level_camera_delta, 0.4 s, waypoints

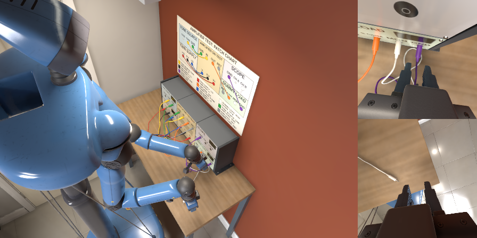R 61 1170 484, 14 99 4, 33 -1 -94, 30. L 141 1240 750, 35 91 21, 52 0 -86, 27. Base. Camera 1318, 0 74 67, 100 0 0

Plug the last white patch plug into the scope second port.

R495509522501560498500 L397479492501500499500 B500500500
